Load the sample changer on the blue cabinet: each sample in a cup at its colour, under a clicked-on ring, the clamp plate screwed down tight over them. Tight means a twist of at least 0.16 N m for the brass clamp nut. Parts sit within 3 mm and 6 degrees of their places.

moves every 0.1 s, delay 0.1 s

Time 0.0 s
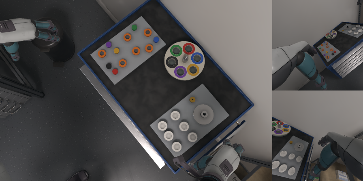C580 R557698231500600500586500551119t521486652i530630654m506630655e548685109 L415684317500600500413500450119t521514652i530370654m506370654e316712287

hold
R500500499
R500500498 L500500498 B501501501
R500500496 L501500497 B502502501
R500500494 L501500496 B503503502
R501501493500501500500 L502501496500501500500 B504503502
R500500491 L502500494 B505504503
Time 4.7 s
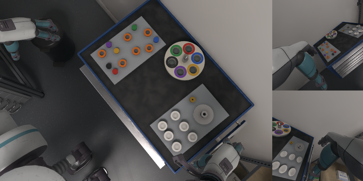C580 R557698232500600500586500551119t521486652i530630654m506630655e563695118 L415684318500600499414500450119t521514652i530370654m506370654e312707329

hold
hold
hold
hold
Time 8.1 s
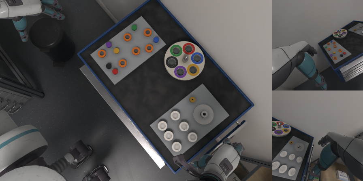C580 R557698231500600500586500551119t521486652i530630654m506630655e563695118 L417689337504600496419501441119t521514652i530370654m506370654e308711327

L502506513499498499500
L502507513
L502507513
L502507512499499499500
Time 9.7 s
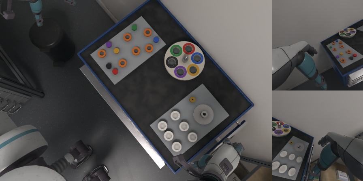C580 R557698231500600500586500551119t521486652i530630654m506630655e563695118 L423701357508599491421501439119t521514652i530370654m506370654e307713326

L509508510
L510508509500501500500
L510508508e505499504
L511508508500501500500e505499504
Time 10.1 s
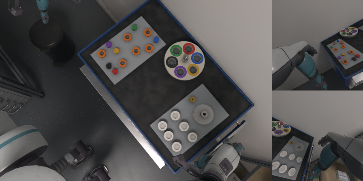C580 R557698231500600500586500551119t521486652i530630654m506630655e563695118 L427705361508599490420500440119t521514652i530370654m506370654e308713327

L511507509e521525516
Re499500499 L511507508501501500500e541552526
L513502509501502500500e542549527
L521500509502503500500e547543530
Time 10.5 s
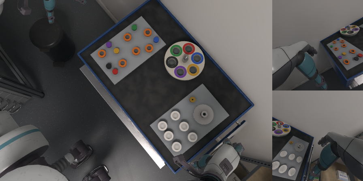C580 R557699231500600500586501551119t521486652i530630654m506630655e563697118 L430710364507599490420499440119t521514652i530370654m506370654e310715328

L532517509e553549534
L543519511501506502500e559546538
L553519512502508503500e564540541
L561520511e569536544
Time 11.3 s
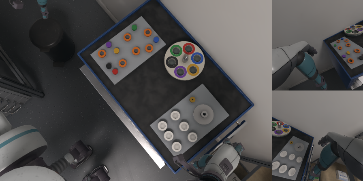C580 R557698231500600500586500551119t521486652i530630654m506630655e563694118 L424710369509599490423500436119t521514652i530370654m506370654e309721328

L595508499506518504500e586509551
L599504495507519504500e588504551
L602501491507520504500e590499551
L604499488508521505500e590494550
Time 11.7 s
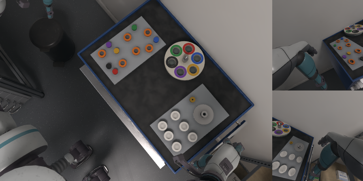C580 R557698231500600500586500551119t521486652i530630654m506630655e563695118 L427714371509599488422500438119t521514652i530370654m506370654e314726331

L604495486509521505500e588489548
L602491484509521505500e587484546
L598489483510520505500e581481542
L592486481510519505500e575476538
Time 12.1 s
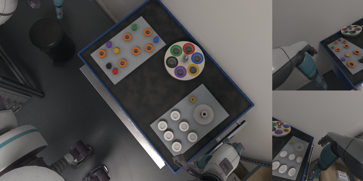C580 R557698231500600500586500551119t521486652i530630654m506630655e563695118 L435717371509599488418500443119t521514652i530370654m506370654e322730336

L585484481510518504500e568472533
L576484481510516504500e560471528
L564483483509514503500e549470522
L552487485508511503500e539473517
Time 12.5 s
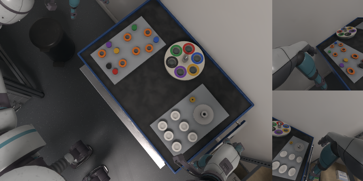C580 R557698231500600500586500551119t521486652i530630654m506630655e563694118 L450717369506599490412500452119t521514652i530370654m506370654e336728342

L539490488506508502500e530480512
L525494492504506501500e519486507
L512496496502503500500e508493503
L505499498501502499500e503498501
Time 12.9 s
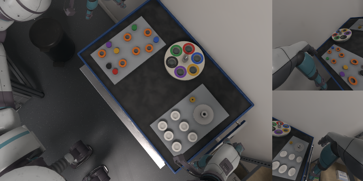C580 R557699231500600500586500551119t521486652i530630654m506630655e563695118 L466713365501600497407500463119t521514652i530370654m506370654e348721348

L505499498501502499500e504496501
L506499498e504497501
L506499498501501500500e503497501
L505499499e503498501
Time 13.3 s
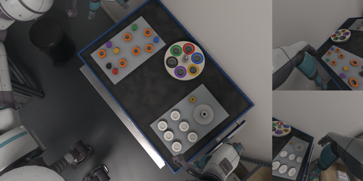C580 R557698231500600500586500551119t521486652i530630654m506630655e563695118 L469712364501600499406501466119t521514652i530370654m506370654e350720348

L503499499501501500500e503498501
Le500498500
L501499500
hold
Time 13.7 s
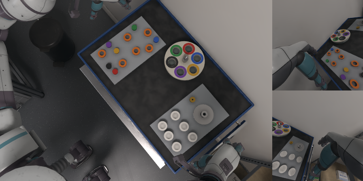C580 R557699231500600500586500551119t521486652i530630654m506630655e563695118 L471712364501600500406501467119t521514652i530370654m506370654e351719348

hold
hold
hold
Li499500500m500504500
Li497500500m500529496
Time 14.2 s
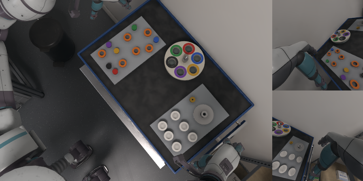C580 R557699231500600500586500551119t521486652i530630654m506630655e563695118 L471712364501600500406501467119t521514652i530370654m506370654e351719348

Li494500499m501561476
Li493500499m502563452
Lm502541448
Lm502516468
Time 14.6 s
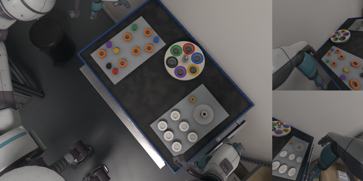C580 R557698231500600500586500551119t521486652i530630654m506630655e563695118 L471712364501600500406501467093t521514652i524371653m507429630e351719348

Lm501505488
Lm500503493
hold
hold
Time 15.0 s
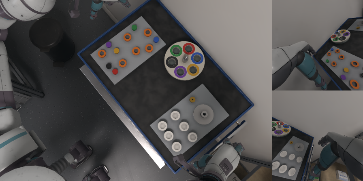C580 R557698231500600500586500551119t521486652i530630654m506630655e563695118 L471712364501600500406501467085t521514652i522371653m508445597e351719348

Ri501500500m501500500 Lm500500499
Ri503500500m502500500
Rm503500500
Ri503501500
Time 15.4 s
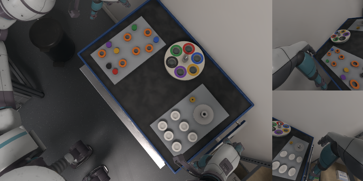C580 R557698231500600500586500551119t521486652i532629654m507630655e563695118 L471712364501600500406501467085t521514652i522371653m508446593e351719348

hold
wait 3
R500503501t500502501i500497501m500498500 Lt500498501i499509502
R500505502t500505501i500494501m500494500 Lt500494501i500513502
R500507503500499500500t500509501i500491501m500491500 Lt500491501i500515501
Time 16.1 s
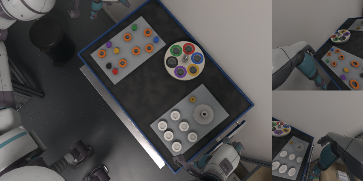C580 R557699231500600500586500551119t521487652i534630654m509630654e563695118 L471712364501600500406501467084t521514652i522372653m508446593e351719348

R499507504t500511501i500490500m500489500 Lt500489501i500512500
R499511505500499500500t500511501i500490500m500489500 Lt500489501i500510500
R499515507500498500500i500490500m500489500 Li500510497
R499518508500498500500i500490500m500489500 Lt500496499i501511492
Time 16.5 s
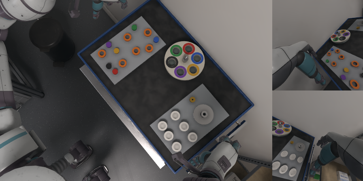C580 R557702233500600500586500552099t521498655i534617655m509618654e563696118 L471712364501600500406501467062t522500655i522390654m508446593e351719348

R499519509500498500500t500501498i500490500m500489500 Lt500494499i502510486
R499521510500497500500t500505499i500489500m500489500 Lt500491499i503509484
R498523510500497500500t500508500i500489500m500489500 Lt500491498i502509489
R498524510500497500500t500510500i500489500m500489500 Lt500491493i501504495
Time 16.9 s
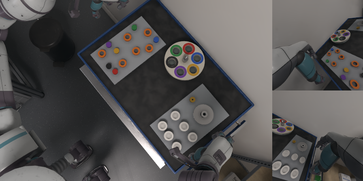C580 R557710237500600500584500555080t522504653i534604655m509604654e564700119 L471712364501600500406501467047t522493653i524405640m508446593e351719348

R499525510500497500500t500511500i500495500m500495500 Lt501490486i500503499
R499524509501496500500t500510500i500495500m500495500e501509499 Lt502489482
R499524508501496500500t500510500e500510497 Lt502490487
R499524505500497500500t500499500i500498500m500499500e500509497 L500500499t500499502i501503499m500500499
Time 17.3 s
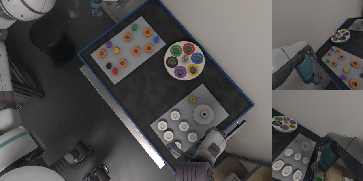C580 R556720241500600500581500559058t522516654i534594655m509594655e565704120 L471712364501600500406501467030t523479640i525411635m508446593e351719348

R499525503500497500500t500507499i499494499m500495499 Lt500495504i501509497m500500497
R500523502t500501500i500499500m500499500 Lt500500497i500500501m501500500
R500521502501498500500t500505500 Lt500498494i499497501m500500501
R500519502500498500500t500506500i500499500m500498500
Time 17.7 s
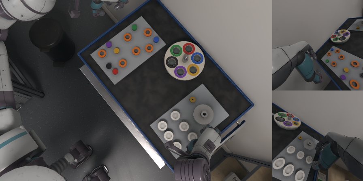C580 R556730243500600500579500562047t522522653i533589654m509590654e565708119 L471712364501600500406501467022t524473638i526416634m508446591e351719348

R499516501500498500500t500503500i500501500m500501500 Lt500501500i500499500
R500514501500498500500 Lt500499499
R500513500
R500510500
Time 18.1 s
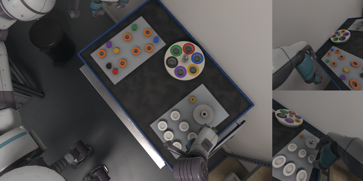C580 R556736243500600500577500564044t522526653i533590655m509590654e565712117 L471712364501600500406501467025t524474634i525412635m508446593e351719348

R500507500
R500505500 Li500499500
R500504500
R500504500
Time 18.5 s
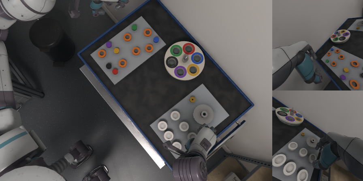C580 R556740243500600500576500564045t522525653i534591655m509591654e565714117 L471712364501600500406501467023t524473633i525412635m508446593e351719348

R500503500
hold
hold
R500506501e500500497
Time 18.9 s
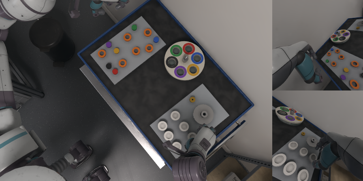C580 R556742243500600500577500564045t522525653i534591655m509591654e565714117 L471712364501600500406501467024t524473633i525411635m508446593e351719348

R499512501500499500500e499500497
R499517501e499504498
R500518501
R500518500
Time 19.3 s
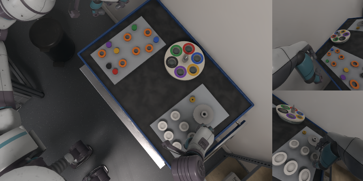C580 R555747244500600500576500565045t522525653i534591655m509591654e564715116 L471712364501600500406501467024t524473633i525411635m508446593e351719348

R500515500
R500512500
R500510500
R500506500
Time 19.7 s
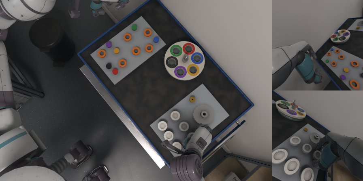C580 R555753244500600500576500565045t522525653i534591655m509591654e564718115 L471712364501600500406501467024t524473633i525411635m508446593e351719348

R500505500
hold
Rt500499500
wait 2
R501499500t500499500
R501494500
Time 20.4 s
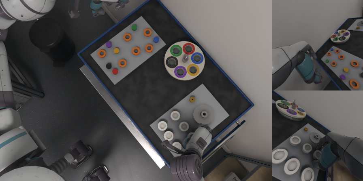C580 R555753244500600500576500565046t521525653i533591655m509591654e564718115 L471712364501600500406501467024t524473633i525411635m508446593e351719348

R501493501
hold
hold
hold
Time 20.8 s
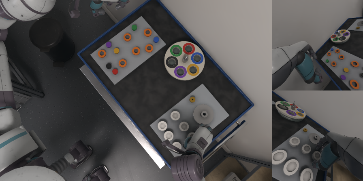C580 R556751244500600500576500565046t521525653i534591655m509591654e564718116 L471712364501600500406501467024t524473633i525411635m508446593e351719348

Rt500501500i500498500m500499500
Rt500505500i500495500m500495500
Rt500508500i500495500m500492500
Rt500504500i500495500m500495500
Rt500503500i500495500m500495500
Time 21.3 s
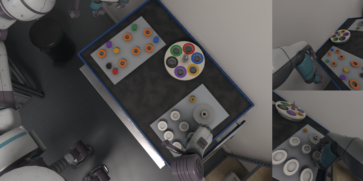C580 R556751244500600500576500565036t521530653i534587655m509586654e564718116 L471712364501600500406501467024t524473633i525411635m508446593e351719348

Rt500499500i500499500m501500500
Rt500504499i500499499m500498499
Rt501509498i500498499m500497499
R500499500t501512498i499496499m500495499
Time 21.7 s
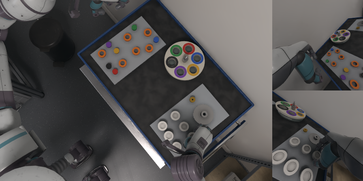C580 R556751244500600500576500565034t521530653i534585655m509584654e564718116 L471712364501600500406501467024t524473633i525411635m508446593e351719348

R500494500t501510498
R500488501t501510498i499494499m500494498
R498480509500502500500
R497474519500504500500e508487527
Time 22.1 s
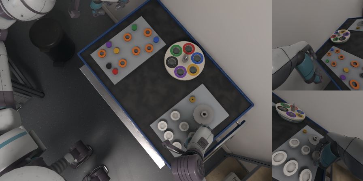C580 R556749244500600500576500565032t522532653i533585654m509584655e564717116 L471712364501600500406501467024t524473633i525411635m508446593e351719348

R495476535500508500500t500510498e511484549
R492482548500511500500e512486563
R490488556500512500500e509488574
R490492557500513500500e504489576
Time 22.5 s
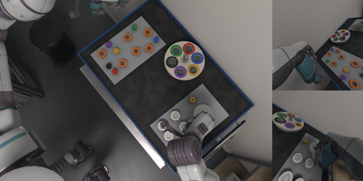C580 R554739257500600500582500557031t522532653i533584654m509584654e568711134 L471712363501600500406501467024t524473633i525411635m508446593e351719348

R491494557500513499500e500490573
R490496556500513499500e495487571
R490497557500513499500e490476567
R490498557500513499500e485466562 Le500499500
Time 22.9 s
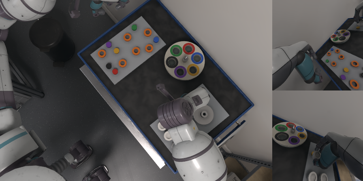C580 R549737283499600500592501539031t521532653i533584654m509584654e569707164 L471712364501600500406501467024t524473633i525411635m508446593e351719348

R491498554500512499500e482466557
R491499550501511499500e480471552
R493499543501508499500e481473541
R495502533501506499500e484484533
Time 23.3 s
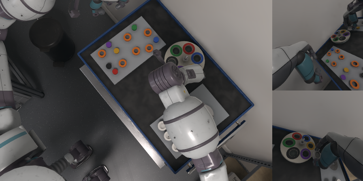C580 R545736302499600499597501524031t521532653i533584654m509584654e562694188 L471712364501600500406501467024t524473633i525411635m508446593e350718348

R497502522e490494521
R498505512501501500500
R500504505
R500503501
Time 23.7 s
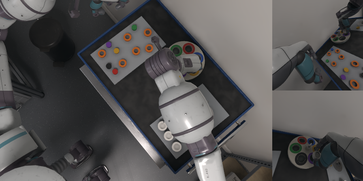C580 R544737313500600500598500519031t521532653i533584654m509584654e557690199 L471712364501600500406501467024t524473633i525411635m508446593e350718348

R500502500
hold
R500501500
hold
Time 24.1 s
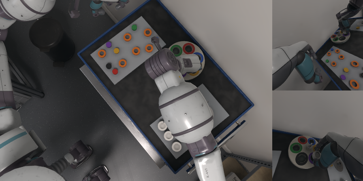C580 R544738313500600500598500519031t521532653i533584654m509584654e557691199 L471712364501600500406501467024t524473633i525411635m508446593e350718348

hold
R500504499505500501500
R499508498509500502500
R499511497509500502500
R500509497507500501500
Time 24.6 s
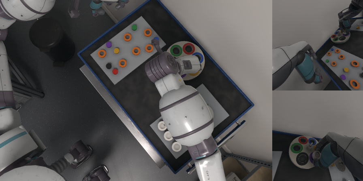C580 R543740313499600506598500519031t521532653i533584654m509584654e559693196 L471712364501600500406501467024t524473633i525411635m508446593e350718348

R500507498504500500500
R500505499502500500500
R500503499
hold
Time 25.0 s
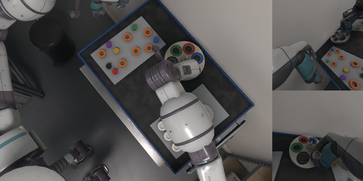C580 R543743313498599513598500519031t521532653i533584654m509584654e561696192 L471712364501600500406501467024t524473633i525411635m508446593e350718348

R500500499497500500500 L500500500
R500500501493500499500
R499500504491500498500
R499501505490500498500e490489519
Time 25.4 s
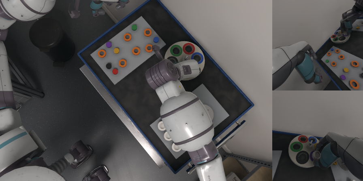C580 R543743312498600509598500519031t521532653i534584654m509584654e560696194 L471712363501600500406501467024t524473633i525411635m508446593e350718348

R499503504493500499500 Le500501500
R500504501
R500506500t502510498m499494498
hold
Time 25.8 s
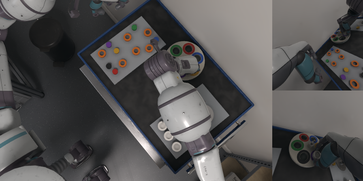C580 R543745313500600499598500519031t521532653i533584654m509584654e557694200 L471712364501600500406501467024t524473633i525411635m508446593e350719348

R500502500
hold
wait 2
R500502500500499500500t501505499i500497499m500497499
R500502500500498500500t499500500i500500501m500500501
